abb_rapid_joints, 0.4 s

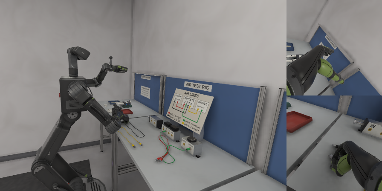R joints 40 19 -72 102 14 -64 85, 446 75 -5, -2 44 -90, 100 3 -1, 0, tips 18 35 105, 19 58 106, 7 43 70, -10 40 62, -21 40 56. L joints 82 50 -45 126 21 -100 136, 533 253 514, 93 -33 -18, -35 -93 -9, 96, tips 15 12 123, 21 -106 124, 4 -106 125, -13 -107 122, -28 -104 102. Torso joints 471. Base. Camera 4 -1231 535, 44 88 -18, 90 -44 4
T_ROB_R: MoveAbsJ [40.4,18.9,-71.8,102.2,14.4,-63.8,84.9], vmax, fine, tool0;
T_ROB_R: g_MoveTo 0.5;
T_ROB_R: Set_thumb [18.3,35.1,104.7];
T_ROB_R: Set_index [18.6,57.8,105.8];
T_ROB_R: Set_middle [6.6,43.5,70.1];
T_ROB_R: Set_ring [-9.6,40.0,62.3];
T_ROB_R: Set_little [-20.9,40.0,56.2];
T_ROB_L: MoveAbsJ [82.2,49.9,-44.8,126.3,20.9,-99.9,135.7], vmax, fine, tool0;
T_ROB_L: g_MoveTo 96.0;
T_ROB_L: Set_thumb [15.0,12.0,123.1];
T_ROB_L: Set_index [21.1,-105.6,124.2];
T_ROB_L: Set_middle [4.0,-106.2,125.3];
T_ROB_L: Set_ring [-12.6,-106.9,121.5];
T_ROB_L: Set_little [-28.2,-104.4,102.2];
Set_torso [470.9];
Set_base [0.0,0.0,0.0];

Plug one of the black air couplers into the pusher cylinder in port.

T_ROB_R: MoveAbsJ [41.4,19.2,-72.4,102.8,15.3,-64.6,85.5], vmax, fine, tool0;
T_ROB_R: g_MoveTo 0.0;
T_ROB_R: Set_thumb [18.4,42.0,101.3];
T_ROB_R: Set_index [19.3,50.5,102.2];
T_ROB_R: Set_middle [6.6,43.5,65.2];
T_ROB_R: Set_ring [-9.5,40.0,57.6];
T_ROB_R: Set_little [-21.2,41.0,53.0];
